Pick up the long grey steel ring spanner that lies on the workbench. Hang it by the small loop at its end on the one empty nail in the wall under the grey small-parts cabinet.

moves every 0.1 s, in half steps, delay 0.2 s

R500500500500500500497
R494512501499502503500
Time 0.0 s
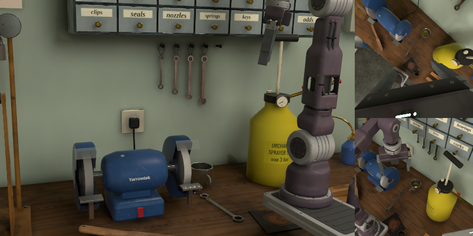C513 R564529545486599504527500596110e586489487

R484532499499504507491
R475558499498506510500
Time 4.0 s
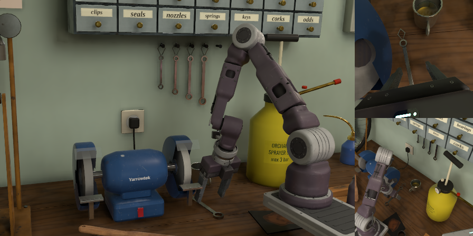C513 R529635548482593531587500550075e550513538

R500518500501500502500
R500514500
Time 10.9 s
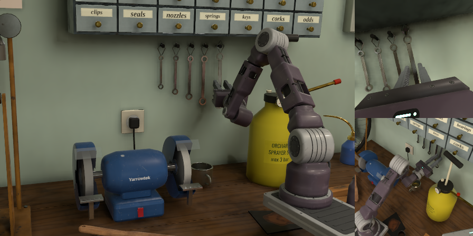C513 R542556628481474595598501520028e570516550

R497512513504498500500e514524522
R498514505503498501500e512522519
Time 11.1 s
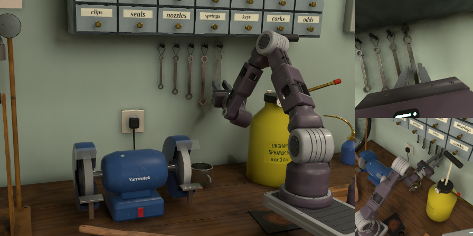C513 R541557631480471594598501521028e571519553

R499510503503498501500
hold
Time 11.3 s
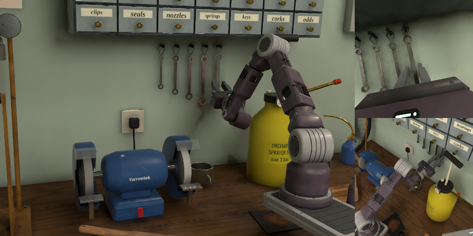C513 R541558632480470593598501522028e572521554

R500500500
hold
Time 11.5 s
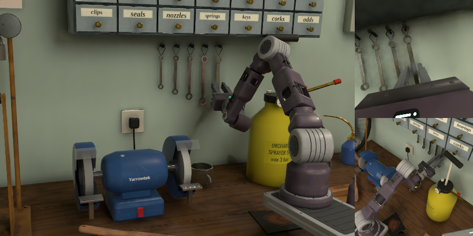C513 R541559632479470593598501522028e573522555

hold
hold
R500500500500500500514
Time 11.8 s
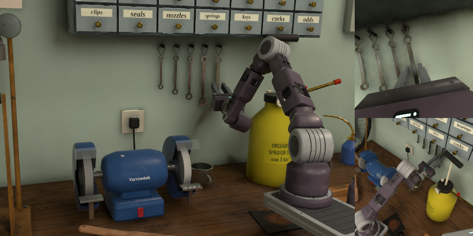C513 R541559632479470593598501522028e573521555

hold
hold
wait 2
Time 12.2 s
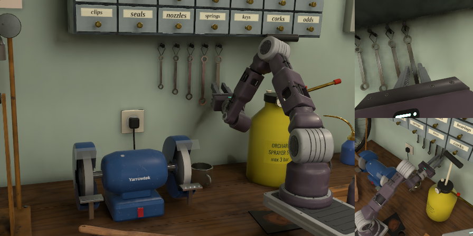C513 R541559632479470593597501522042e573521555

hold
R501500493
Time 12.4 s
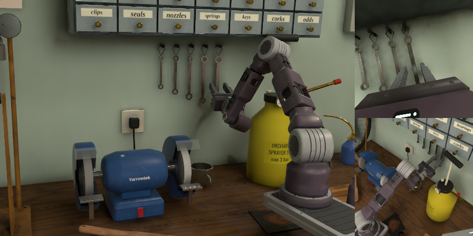C513 R541559632479470593597501522042e573521555

R505502479496500497500
R509506460492500497500
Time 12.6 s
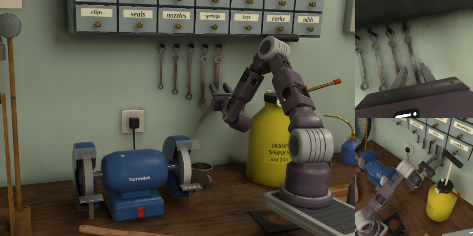C513 R541559632479470593598501522042e573521555

R513510442487500496500
R514510430485500497500
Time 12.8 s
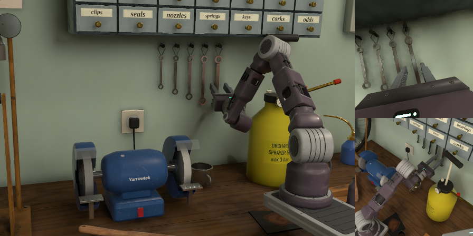C513 R542559628479472594597501522042e573519554

R515510429484500495500
R514510439487500496500
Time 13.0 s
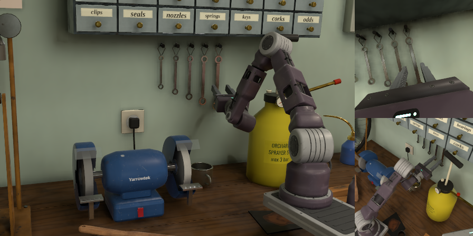C513 R543560622478477595597500522042e573516551

R510508454491500496500
R506504472
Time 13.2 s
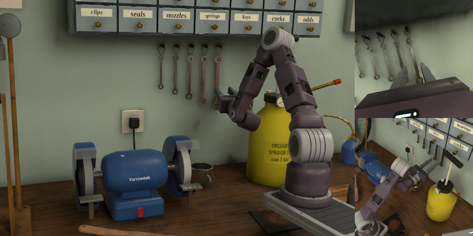C513 R545561615478482596597500522042e574513548

R503502487497500499500
hold
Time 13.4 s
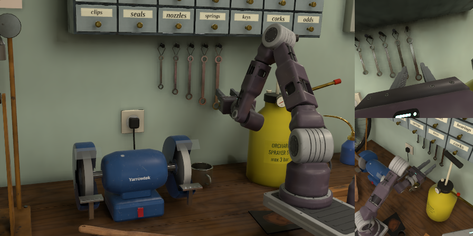C513 R545562612478484596597499522042e573512546

hold
hold
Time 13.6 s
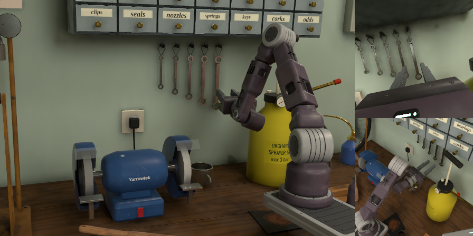C513 R545562612478485596597499523042e573511546

hold
hold
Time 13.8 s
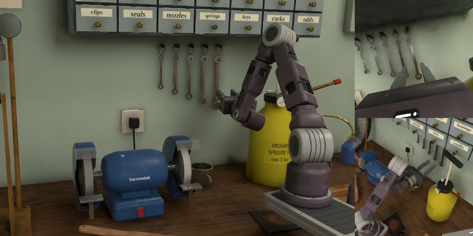C513 R545562612478485596597499523042e574511546

hold
hold
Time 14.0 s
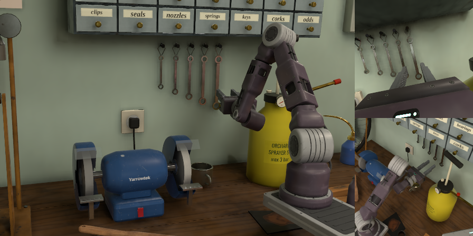C513 R545562612478485596597499522042e574511546

hold
hold
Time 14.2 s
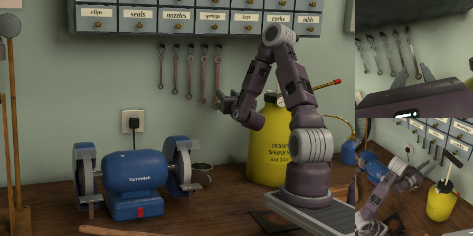C513 R545562612478485596597499522042e574511546

hold
hold
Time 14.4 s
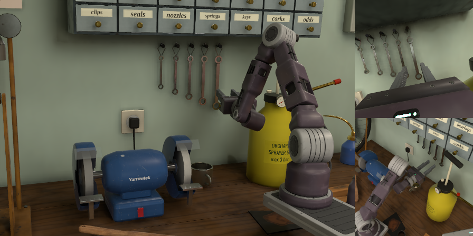C513 R545562612478485596597499522042e574511546

done
